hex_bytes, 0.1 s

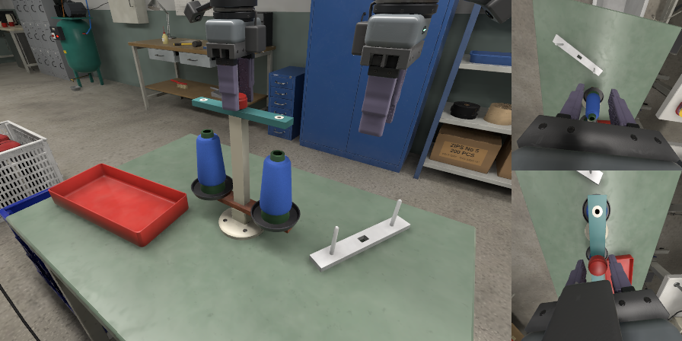R -32 142 474, 0 100 0, -43 0 -91, 44. L 164 134 350, 0 100 0, -57 0 -82, 46. Base. Camera 1171, 0 52 85, 100 1 0

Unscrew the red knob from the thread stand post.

7FC80280380D7EBAB3883800800800800800800832800800800
